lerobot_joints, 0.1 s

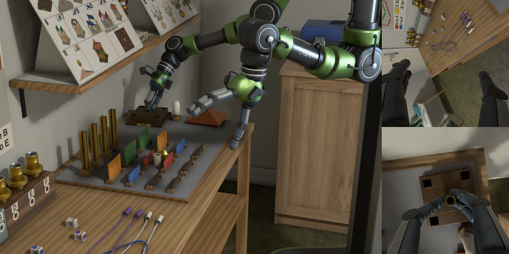R joints 17 21 50 48 -55 63, 651 -328 69, 37 -15 -92, -36 -93 0, 7, tips 0 -7 142, 12 16 148, -12 19 148. L joints 29 -7 121 1 -110 -5, 460 417 281, 65 29 -71, -65 -29 -71, 126, tips 0 75 145, 12 -74 147, -12 -74 147. Torso joints 756. Base. Camera 549 1687 790, -2 -93 -37, -100 3 0
{"right_j1.pos": 16.7, "right_j2.pos": 21.0, "right_j3.pos": 50.1, "right_j4.pos": 48.2, "right_j5.pos": -55.5, "right_j6.pos": 62.7, "right_grip.pos": 6, "right_thumb_x.pos": 0.0, "right_thumb_y.pos": -6.7, "right_thumb_z.pos": 142.1, "right_index_x.pos": 11.5, "right_index_y.pos": 16.0, "right_index_z.pos": 148.2, "right_middle_x.pos": -11.5, "right_middle_y.pos": 19.0, "right_middle_z.pos": 147.8, "left_j1.pos": 28.9, "left_j2.pos": -6.9, "left_j3.pos": 121.3, "left_j4.pos": 0.6, "left_j5.pos": -109.5, "left_j6.pos": -4.7, "left_grip.pos": 100, "left_thumb_x.pos": 0.0, "left_thumb_y.pos": 75.2, "left_thumb_z.pos": 145.4, "left_index_x.pos": 11.5, "left_index_y.pos": -74.1, "left_index_z.pos": 146.5, "left_middle_x.pos": -11.5, "left_middle_y.pos": -74.1, "left_middle_z.pos": 146.5, "t1.pos": 755.7, "forward.pos": 0.0, "left.pos": 0.0, "turn_left.pos": 0.0}

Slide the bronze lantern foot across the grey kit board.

{"right_j1.pos": 11.4, "right_j2.pos": 20.9, "right_j3.pos": 50.0, "right_j4.pos": 47.8, "right_j5.pos": -50.6, "right_j6.pos": 67.7, "right_grip.pos": 0, "right_thumb_x.pos": 0.0, "right_thumb_y.pos": 7.3, "right_thumb_z.pos": 134.1, "right_index_x.pos": 11.5, "right_index_y.pos": -8.0, "right_index_z.pos": 137.2, "right_middle_x.pos": -11.5, "right_middle_y.pos": -6.9, "right_middle_z.pos": 137.7, "left_j1.pos": 29.1, "left_j2.pos": -6.5, "left_j3.pos": 120.8, "left_j4.pos": 0.7, "left_j5.pos": -109.5, "left_j6.pos": -4.8, "left_grip.pos": 100, "left_thumb_x.pos": 0.0, "left_thumb_y.pos": 75.2, "left_thumb_z.pos": 145.4, "left_index_x.pos": 11.5, "left_index_y.pos": -74.1, "left_index_z.pos": 146.5, "left_middle_x.pos": -11.5, "left_middle_y.pos": -74.1, "left_middle_z.pos": 146.5, "t1.pos": 755.5, "forward.pos": 0.0, "left.pos": 0.0, "turn_left.pos": 0.0}
